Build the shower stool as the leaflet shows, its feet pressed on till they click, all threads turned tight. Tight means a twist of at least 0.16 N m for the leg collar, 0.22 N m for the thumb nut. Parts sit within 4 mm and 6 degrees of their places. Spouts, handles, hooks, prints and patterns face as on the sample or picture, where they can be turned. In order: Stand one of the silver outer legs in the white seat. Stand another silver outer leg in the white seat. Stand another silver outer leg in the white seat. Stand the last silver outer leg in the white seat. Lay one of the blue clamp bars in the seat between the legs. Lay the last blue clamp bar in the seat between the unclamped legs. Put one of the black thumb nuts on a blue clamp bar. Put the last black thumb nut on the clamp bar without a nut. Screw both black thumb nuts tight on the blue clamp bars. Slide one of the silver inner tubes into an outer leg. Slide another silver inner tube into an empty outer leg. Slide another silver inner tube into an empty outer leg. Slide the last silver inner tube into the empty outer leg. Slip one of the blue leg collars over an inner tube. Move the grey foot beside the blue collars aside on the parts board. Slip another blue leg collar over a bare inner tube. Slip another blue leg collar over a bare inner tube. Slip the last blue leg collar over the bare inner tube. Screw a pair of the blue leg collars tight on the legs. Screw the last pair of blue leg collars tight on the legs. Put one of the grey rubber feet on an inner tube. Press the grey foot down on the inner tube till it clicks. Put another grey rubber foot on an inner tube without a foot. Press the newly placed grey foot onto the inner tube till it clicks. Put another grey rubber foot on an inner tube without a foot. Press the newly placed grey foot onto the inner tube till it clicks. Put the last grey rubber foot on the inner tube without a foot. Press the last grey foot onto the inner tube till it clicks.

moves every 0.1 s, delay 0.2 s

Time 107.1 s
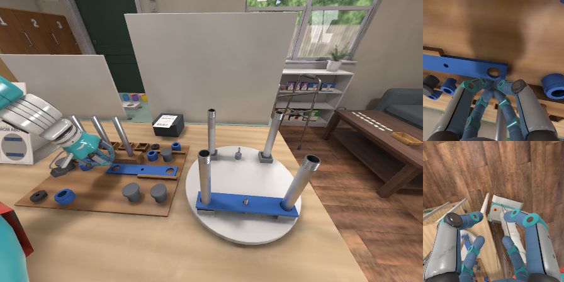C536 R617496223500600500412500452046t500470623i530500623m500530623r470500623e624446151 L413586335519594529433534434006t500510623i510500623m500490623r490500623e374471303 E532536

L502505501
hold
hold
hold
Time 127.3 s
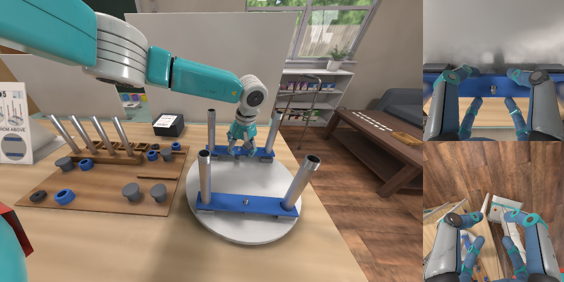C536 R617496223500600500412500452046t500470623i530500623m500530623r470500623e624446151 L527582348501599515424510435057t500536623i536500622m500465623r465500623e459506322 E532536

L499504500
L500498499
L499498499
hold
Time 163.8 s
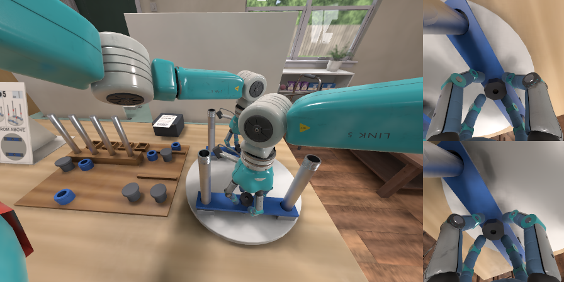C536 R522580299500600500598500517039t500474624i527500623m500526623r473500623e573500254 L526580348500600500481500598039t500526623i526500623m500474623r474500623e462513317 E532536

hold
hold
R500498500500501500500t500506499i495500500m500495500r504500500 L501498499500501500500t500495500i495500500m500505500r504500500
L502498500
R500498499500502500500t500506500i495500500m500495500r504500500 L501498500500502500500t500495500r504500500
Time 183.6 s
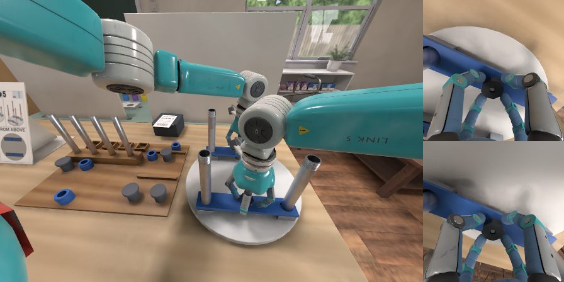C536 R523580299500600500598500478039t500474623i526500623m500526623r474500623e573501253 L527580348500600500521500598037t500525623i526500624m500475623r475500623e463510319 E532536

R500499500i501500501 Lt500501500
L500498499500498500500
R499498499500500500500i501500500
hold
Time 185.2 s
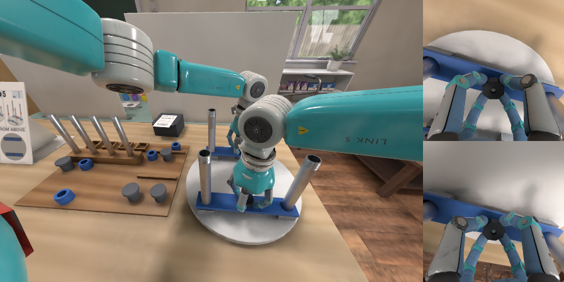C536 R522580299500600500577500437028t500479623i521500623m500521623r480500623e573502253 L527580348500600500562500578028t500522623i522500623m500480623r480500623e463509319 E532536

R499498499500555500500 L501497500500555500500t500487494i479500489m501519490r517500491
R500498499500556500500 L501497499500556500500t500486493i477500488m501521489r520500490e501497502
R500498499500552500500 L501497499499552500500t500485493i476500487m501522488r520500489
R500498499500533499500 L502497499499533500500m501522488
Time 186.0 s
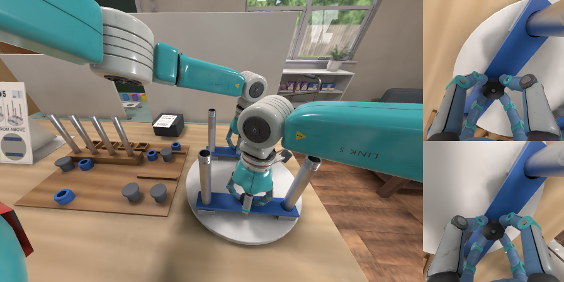C536 R523580299500600500467500405028t500479623i521500623m500520623r479500623e572509249 L527581348500600500595500468028t500521623i521500623m500480623r480500622e463505321 E532536

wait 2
Li477500488m501522488
Lm501522488
Lm501522488
Lm502522488
Lm502522488
L500498499500500500500m502522488
Lm502522488
Lm502522488
Lm502522488
Lm502522488
Lm502522488
Lm502522488
Lm502522488
Rt500511495i485500493m500483492r515500493 Lt500490495i483500492m502516492r514500493
R500498499500499500500t500503498i495500498m500495498r505500498 L501498499500499500500t500497499i495500498m501505498r504500498
R500498499500494500500t500499500i501500500m500501500r499500500 L502497499500493500500t500501500i501500500m500499500r499500500
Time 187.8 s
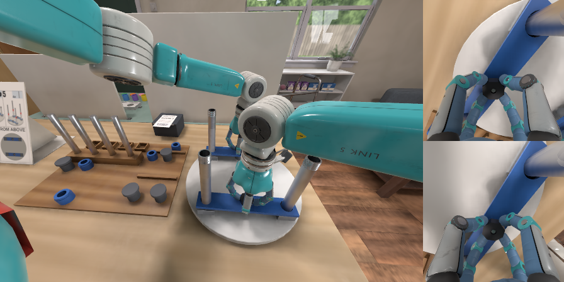C536 R522580299500600500467500405028t500479623i521500623m500520623r479500623e572509249 L527581348500600500595500468027t500521623i521500623m500480623r480500622e463505321 E532536

R500498499500474500500t500498500i502500500m500502500r498500500 L502497499500474500500t500502500i502500500m500498500r498500500
R500498499500455500500t500497500i503500500m500503500r497500500 L501498499501455500500t500504500i503500500m500498500r497500500
R500498499500446500500t500497500i504500500m500504500r497500500 L500499499501445500500t500503500i503500500m500499499
R500499499500444500500t500497500i502500500m500503500 L499499499500444500500
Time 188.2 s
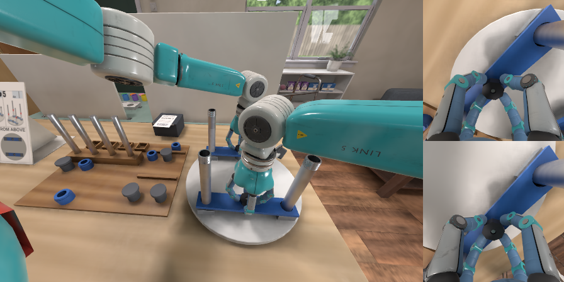C536 R522580299500600500493500400032t500477623i523500623m500523623r477500623e573508250 L527580348500600500600500494033t500523623i523500623m500476624r477500623e464505321 E532536

R500499499500444500500i502500500m500503500 L499499499500444500500m500500499
R500499499500444500500r499500500 L499499499501444500500
R499498499500444500500r499500500 L499498499501444500500i501500500m500498500r499500500
R500498500500444500500 L499498499501444500500t500501500r498500500
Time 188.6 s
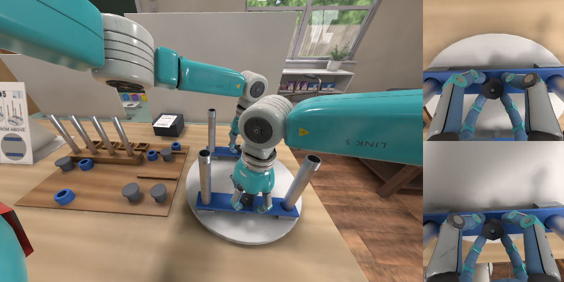C536 R523580299500600500568500427039t500474623i526500623m500526623r475500623e573504252 L527580348500600500572500569036t500525623i525500623m500476623r476500623e463507320 E532536

R500499500500444500500 L500498499500444500500e500509494
R500499499499450500500 L499499499500449500500
R499498499499469500500 L499500500500469500500
L500498500501489500500
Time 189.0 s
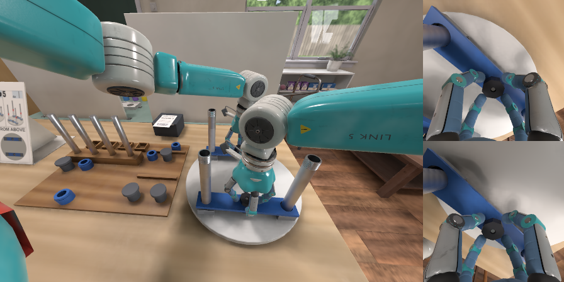C536 R523580299500600500600500508040t500474623i526500623m500527623r474500623e573499254 L527580348500600500490500600039t500526623i526500623m500474623r474500623e463511318 E532536

L500498499r499500500
R500499499
hold
hold
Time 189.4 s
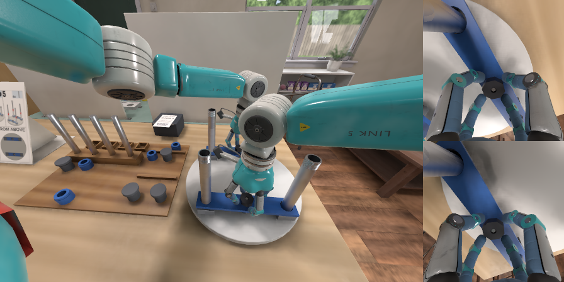C536 R523580299500600500598500517040t500474623i526500623m500527623r474500623e573499254 L527580348500600500481500598039t500526623i526500623m500474623r473500623e463511318 E532536

hold
R499500499
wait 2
R500498500t500501500m500498500r501500500 Li499500500
Rt500505500i495500500m500494500r505500500 L500498500500501500500t500496500i495500500m500504500r504500500
R500499500501501500500 L499498500500502500500
R500499499501502500500t500505500m500494500r505500500 Lt500496500i495500500r504500500
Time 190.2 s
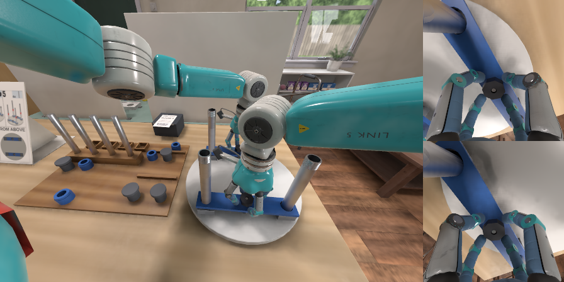C536 R522580299500600500599500517039t500474623i526500623m500527623r474500623e572499254 L527580348500600500481500598039t500526623i526500623m500474623r473500623e463511318 E532536

R500499499500506500500t500501500i495500500m500494500r502500500 L499499499500505500500t500496500i499500499m500504500r504500500
R500499500500524500500t500504498i495500498m500494497r505500498 L500499499500524500500t500501500m500504500r504500500
R499499499500543500500t500510495i487500494m500486493r513500494 L500498499500544500500t500499500i498500499m500501500r501500500
R499499499500553500500t500516492i480500489m500479488r522500489e500510495 L500498499499553500500t500493497i488500496m500508496r508500496
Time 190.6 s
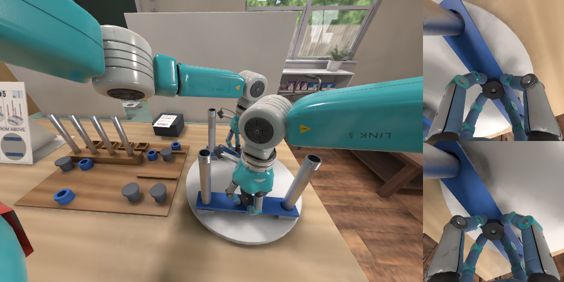C536 R523580299500600500599500513031t500477624i523500623m500522624r477500624e573499254 L527580348500600500485500599032t500522623i522500623m500477623r477500623e463511318 E532536

R499498499500555500500t500517492i479500489m500478488r523500488 L500498500499555500500t500487495i481500493m500514493r514500493
R499498499501556500500r522500489 L500498500500556500500i482500492m500515493r515500493
R499498500501556500500 L500498500500556499500i482500492
R499498500501556500500 L500498499500556499500t500488495i481500492m500516493r516500493
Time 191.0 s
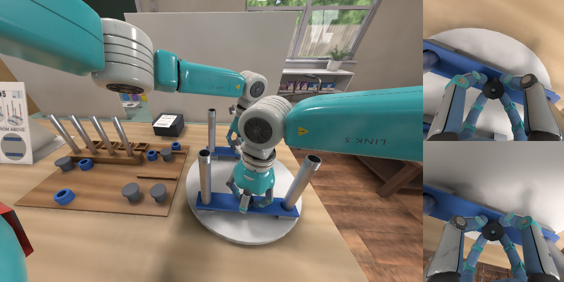C536 R523581299500600499584500445027t500479623i520500622m500520623r479500622e573503252 L527580348500600500554501584029t500522623i522500623m500479622r479500622e463508319 E532536

R499498500500556500500 L500498499500556500500t500488494i480500490m500518491r517500492
R500497500500555500500 L501498499500556500500t500486493i479500489m500519490r518500491
R500497500501552500500 L501497499499552500500
R500498500501533499500 L501497499499533500500t500485493i477500488m501521489r520500490
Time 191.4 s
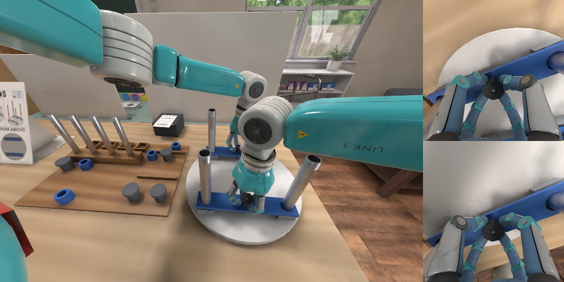C536 R522581299500600500516500401027t500479623i520500622m500520623r479500622e573506251 L527580348500600500598500518028t500521623i521500623m500479622r479500622e463506321 E532536

R500498500500512500500 L501497499500512500500
R500497500500502500500e499503498
hold
hold
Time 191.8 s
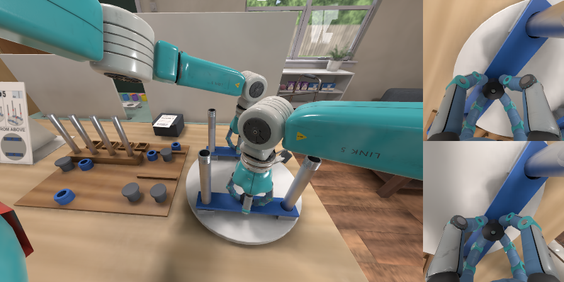C536 R522581299500600500467500405027t500479623i520500622m500520623r479500622e573508250 L527580348500600500595500469028t500521623i521500623m500479622r479500622e463504322 E532536

R500498500t500512495i484500493m500483492r516500492 Lt500489495i483500492m501516493r516500493
R500498500500495500500t500504499i494500498m500494498r506500498 L501498499500495500500t500496499i494500498m500506498r506500498e500504498
R500498500500475500500t500499500i501500500m500501500r499500500 L501498499500476500500t500501500i501500500m500499500r499500500e500506497
R500498500500455500500t500498500i502500500m500502500r498500500 L500498499500455500500t500502500i502500500m500498500r498500500
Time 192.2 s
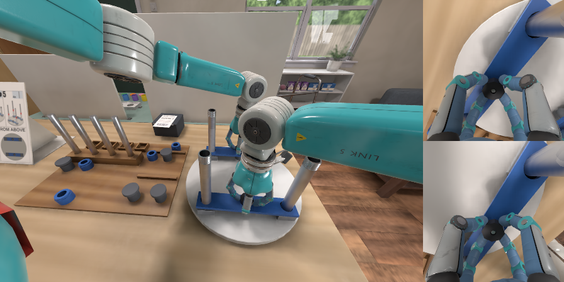C536 R522581299500600500468500405028t500479623i521500622m500520623r479500622e572509249 L527581348500600500595500469028t500521623i521500623m500479622r479500622e463505321 E532536

R500498500500446500500t500497500i503500500m500503500r497500500 L500498499500445500500t500503500i503500500m500497500r497500500
R500499499500444500500 L499499499501444500500t500503500
R500499499500444500500r498500500 L499499499501444500500
R500499499500444500500m500502500 L499499499500444500500i502500500
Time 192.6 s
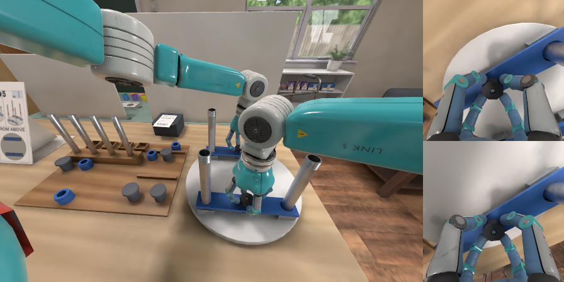C536 R522580299500600500521500402033t500477623i523500623m500523623r477500623e573506251 L527580348500600500597500522034t500523623i523500623m500476623r477500623e463506321 E532536

R500498499500444500500t500499500i502500500m500502500 L499499499500444500500t500501500m500499500r499500500
R499498499500444500500m500502500r499500500 L499499499501444500500t500502500r498500500
R499499499500445500500t500499500r499500500 L499499499501444500500i501500500
R499499499500448500500t500499500r499500500 L499499499500448500500m500499500e501508494
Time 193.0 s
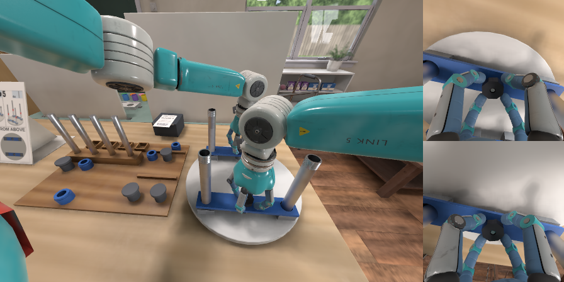C536 R523580299500600500586500449037t500475623i525500623m500525623r475500623e573502253 L527580348500600500550500587037t500525623i526500623m500475623r475500623e463508320 E532536

R500499499500467500500 L499498500500467500500
R500498499500488500500 L499498500500488500500
hold
L500499499500500500500
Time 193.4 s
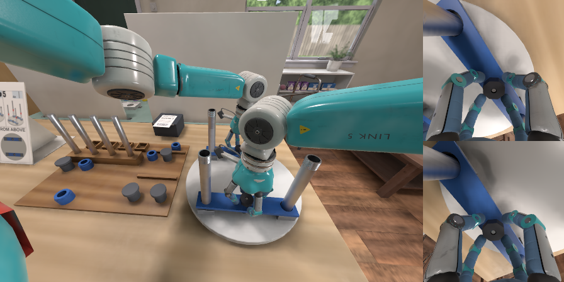C536 R522581299500600500599500516039t500474623i526500623m500526623r474500623e573499254 L527580348500600500483500599039t500526623i526500623m500474623r474500623e463511318 E532536

hold
Rt500505500i496500500m500495500r504500500 Lt500497500i496500500m500504500r503500500
Lt500496500i495500500m500505500r504500500
R500498499500501500500t500505500i496500500m500495500r505500500 L500499499500501500500t500496500i495500500r504500500
R500498499500502500500t500501500i496500500m500494500r505500500 L500499499500502500500t500496500i495500500m500505500r504500500
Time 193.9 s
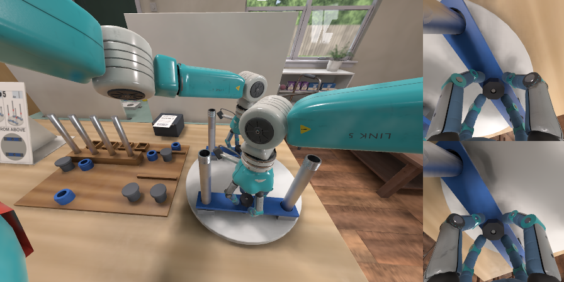C536 R523580299500600500599500517037t500475623i526500623m500526623r474500623e573499254 L527580348500600500481500598038t500526623i526500623m500474623r474500623e463511318 E532536

R500499500500506500500i500500501m500499499r505500500 L500498499500506500500t500496500i499500500m500505500r504500500
R500499500500524500500t500505498i495500498m500494497r504500498 L500498499500524500500t500501500m500499500r504500500
R499499499500543500500t500512495i487500494m500486494r513500494 L500499499500544500500t500497498i493500497m500505497r505500498
R499499499500553500500t500516493i480500490m500480490r520500490e499510496 L500499499500553500500t500490495i484500493m500514493r512500494
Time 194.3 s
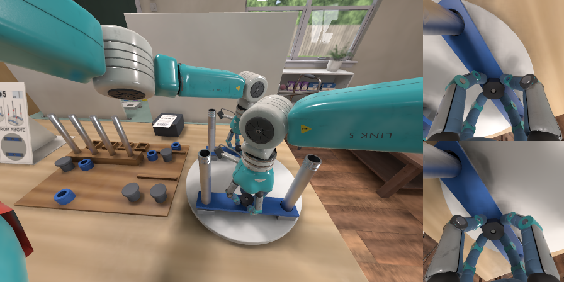C536 R523580299500600500599500513031t500477624i523500624m500522624r478500624e573499254 L527580348500600500485500599031t500522623i523500624m500478624r478500623e463511318 E532536

R499498500500556500500t500513495i484500493m500484493r516500493 L500498500500555500500t500488495i481500492m500517493r515500493
R499498500500556500500 L500498500500556499500i482500492
R500498500501555499500t500513494m500484492r516500492 L500497500500556499500r513500494
R500498500501555499500i484500493m500483492 L501497499500555500500t500488495i480500491m500518492r516500493
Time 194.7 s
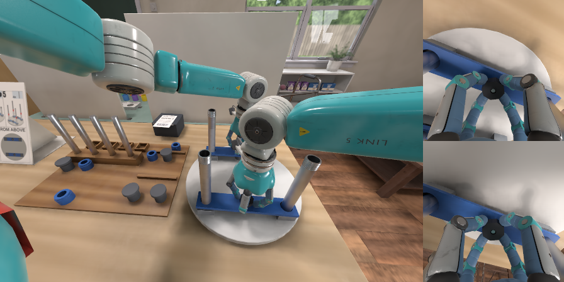C536 R523581299500600500583500445028t500479623i521500622m500521623r479500623e573503252 L527581348499600500554500584028t500521622i521500623m500480622r480500622e463508319 E532536

R500498500500556500500r517500492 L501498500500555500500t500487494i478500489m500520490r518500491
R500498500500556500500t500514493i482500491m500480490r519500490 L501497500499556500500t500485493i476500487m500522488r520500489
R500498500500552500500t500516492i479500490m500478489r521500489 L501497499499552500500
R500498500501533500500i479500489 L501497499500533500500
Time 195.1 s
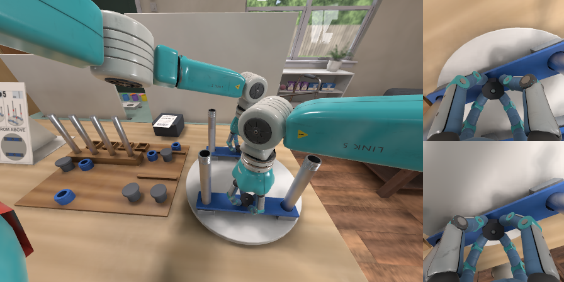C536 R522581299500600500506500400028t500479623i521500623m500521623r479500623e573507250 L527581348500600500600500508027t500521622i521500623m500480623r480500622e464505321 E532536

Rm500477488r521500489 L501497499500513499500
R500498499500502500500
hold
Rt500512494i484500492m500483492r517500492 L502497499500499500500t500489495i482500492m501517492r516500493
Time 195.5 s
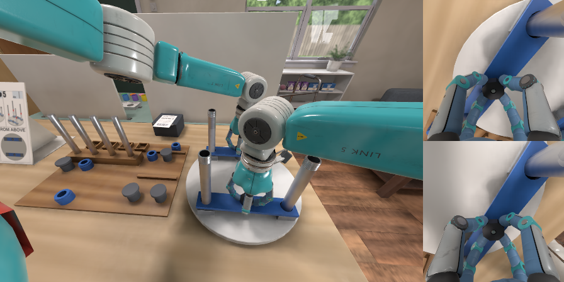C536 R522581299500600500467500405028t500479623i521500622m500521623r479500623e573508250 L527581348500600500595500468027t500521622i521500623m500480623r480500622e463504322 E532536

Rt500504498i494500498m500494498r506500498 Lt500496499i494500498m500506498r506500498
R500498500500495499500t500499500i501500500m500501500r499500500 L502497499500495500500t500501500i501500500m500499500r499500500e500504497
R500498500500476500500t500498500i502500500m500502500r498500500 L501498499500475500500t500502500i502500500m500498500r498500500
R500498500500456500500t500497500i503500500m500503500r497500500 L501498499501455500500t500503500i503500500m500498500r497500500
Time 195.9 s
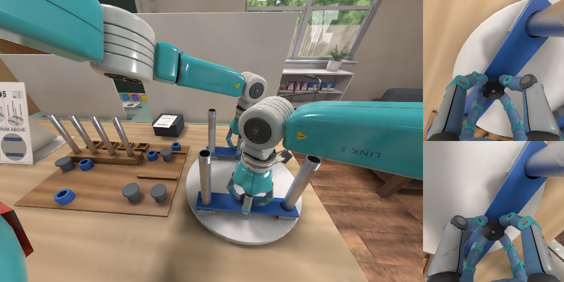C536 R523581299500600500467500406029t500479623i521500623m500521623r479500623e573508250 L527581348500600500595500469028t500521623i521500623m500479623r480500623e464504322 E532536

R500499499500446500500t500497500i503500500m500503500r497500500e501494503 L500499499501445500500t500503500m500498500
R500499499500444500500i502500500 L500499499500444499500i502500500m500499499
R500499498500444500500t500498500m500502500 L499499499500444499500
R500498499500444500500i501500500r499500500 L499499499501444500500
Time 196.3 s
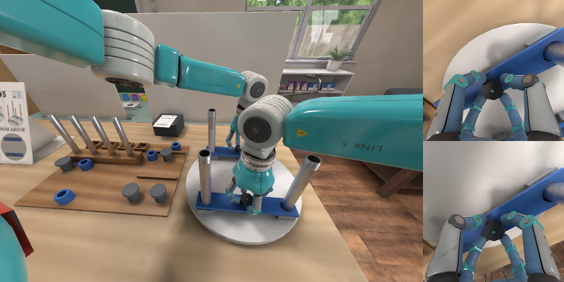C536 R522580299500600500521500402035t500476623i524500623m500525623r476500623e573505251 L527580348500600500597500523035t500524623i524500623m500475624r476500623e464506320 E532536

R499498499500444500500r499500500 L499499499500444501500i502500500m500499500r499500500
R499498500500444500500i501500500r499500500 L499498499500444500500t500501500r498500500
R500499499499444500500 L499498499501444500500
R500499499499448500500 L499499500501448500500m500499501r498500500
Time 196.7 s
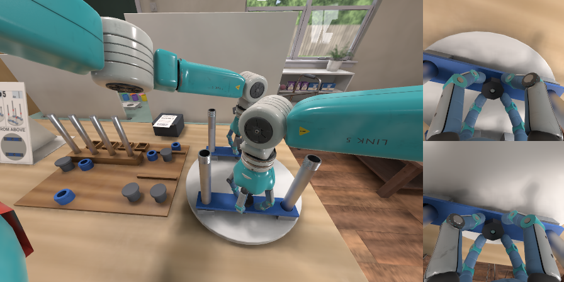C536 R523580299500600500586500449039t500474623i526500623m500526623r474500623e573502253 L527581348500600500550500587036t500525623i525500623m500475623r476500623e463508319 E532536

R499499499500467500500 L500499499500467500500t500501500
Lm500499500
R499498499500498500500 L499498499500498500500
hold
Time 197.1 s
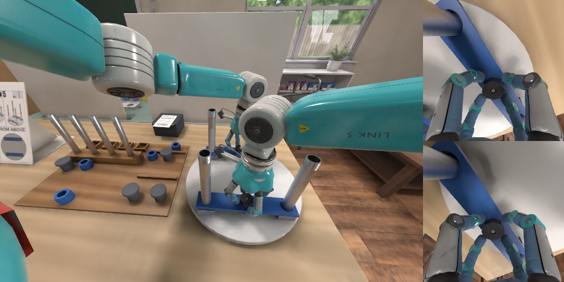C536 R523580299500600500599500516039t500474623i526500623m500526623r474500623e573499254 L527581348500600500483500598039t500526623i527500623m500474623r474500623e463510318 E532536

hold
R500499500500501500500t500504500i496500500m500495500r504500500 L500499500500501500500t500497500i495500499m500504500r504500500
R500499500500502500500t500505500m500494500r505500500 L499499500500502500500t500496500i494500499m500505500r505500500
R500499499500502500500t500505500i496500500 L499498499500502500500i494500500r505500500
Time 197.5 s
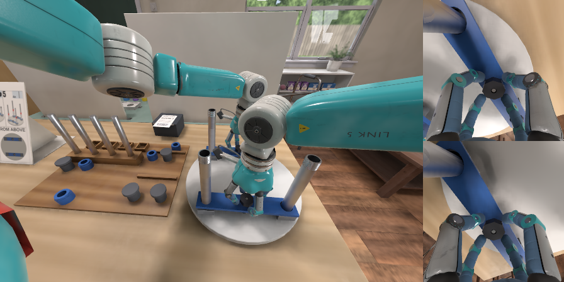C536 R522580299500600500598500518039t500474623i526500623m500526623r474500623e573499254 L527580348500600500481500598039t500526623i527500623m500474623r473500623e463510318 E532536

R500498499500505500500i496500500m500494500r505500500 L499498499500505500500t500496500i495500500m500505500r505500500
R500498499500524500500t500500499i495500500m500499499r500500499 L500498499500524500500t500496500i501500500m500505500r505500500
R500499499501544500500t500505498i495500498m500493497r506500498 L500498500500544500500t500500501i498500499m500501499r502500499
R500499499501553500500t500512495i487500493m500485492r515500493e501510495 L500499500500553500500t500494498i489500496m500509496r510500496e500497502
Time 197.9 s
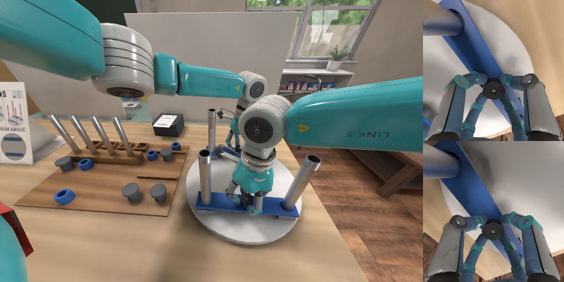C536 R523580299500600500599500513031t500477624i523500623m500522624r477500624e573499254 L527580348500600500485500599031t500523623i522500623m500478623r478500623e463510318 E532536

R499499499500555500500t500513495i485500492m500483492r518500492 L500499499500555500500t500488494i480500491m500518491r518500491
R499498499500556500500i486500493r516500493 L500498499500556500500t500487493i479500490m500520490r520500490
R500498500500556500500 L500498499499556500500i479500490
R500498500501556500500 L500498499499556500500i479500489m500520490
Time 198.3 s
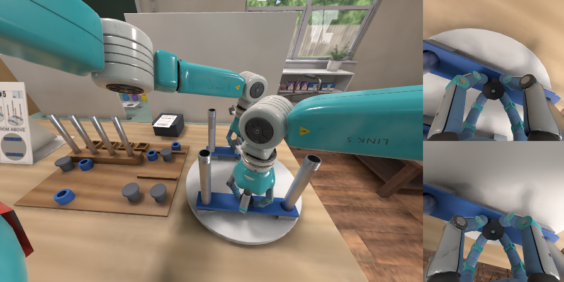C536 R523581299500600500577500437028t500479623i520500622m500520623r479500623e573503252 L527581348500600500562500579028t500521623i521500623m500479623r479500623e463508320 E532536

R500498500501556499500 L500497499500556500500t500488494r520500490
R500498500500556499500t500512494i485500493m500483492r517500492 L500497499500556499500i478500489
R500498500500552500500t500513494i484500492m500481491r519500491 L500497499499552499500t500487494m500521489r521500489
R500498500501533500500t500514493i481500491m500479490r521500490 L500497499500533500500
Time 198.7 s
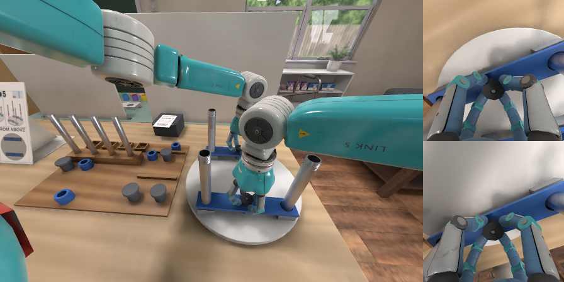C536 R523581299500600500506500400028t500479623i520500622m500520623r479500623e573506251 L527581348500600500600500508028t500521622i521500623m500479623r480500623e463505321 E532536

Rt500515493i480500490m500477489r522500489 Lt500486493i477500488
L500497499500502500500m501522488r522500488
hold
hold
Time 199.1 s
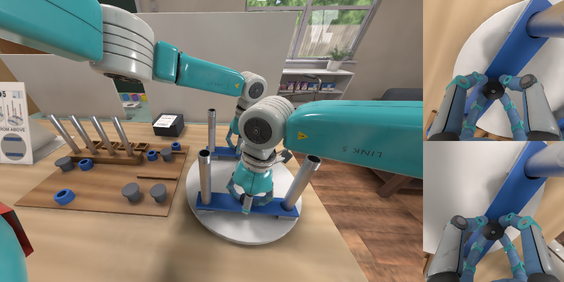C536 R522581299500600500467500406027t500480623i520500622m500520623r479500623e573508250 L527581348500600500595500469028t500521622i521500623m500480623r480500623e463504322 E532536

hold
hold
R500498500500500500500 L501496499
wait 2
R500498500500499500500t500508497i489500496m500488495r511500495 Lt500493497i488500495m500512495r512500495
R500498500500494500500t500501500i499500500m500499500r501500500 L501496499500495500500t500501500i499500500m500501500r501500500
R500498500500475500500t500499500i501500500m500501500r499500500 L501496499500476500500t500502500i501500500m500499500r499500500e499504497
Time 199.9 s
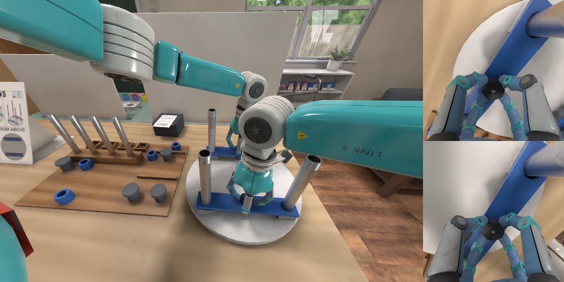C536 R523581299500600500467500406027t500479623i520500622m500520623r479500622e573508250 L527581348500600500595500469028t500520622i520500623m500480623r480500623e464504322 E532536

R500499500501455500500t500497500i502500500m500502500r498500500 L501497499500456499500t500503500i502500500m500498500r498500500
R500499499500446500500t500496499i503500499m500503499r497500499 L499498499501446500500t500503500i503500499m500498499r497500499
R500499499500445500500e500494503 L499499499501444500500
R500499499500444500500r498500500 L499499499500444500500i502500500
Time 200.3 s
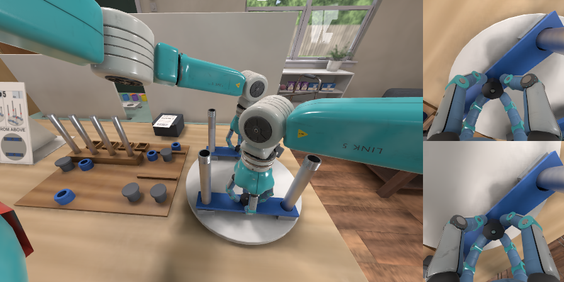C536 R523581299500600500511500401033t500477623i523500623m500523624r477500623e573505251 L527580349500600500599500512034t500523622i523500623m500475624r477500623e463506321 E532536

R499498499500444500500t500499500i501500500m500503500 L499499499500444500500i501500500
R499498499500444500500i502500501 L498500499500444500500
R499498499500444500500t500499501r499500501 L499500499500444500500i501500500m500499500r499500500
R500499499500444500500 L499499499501444500500t500501500
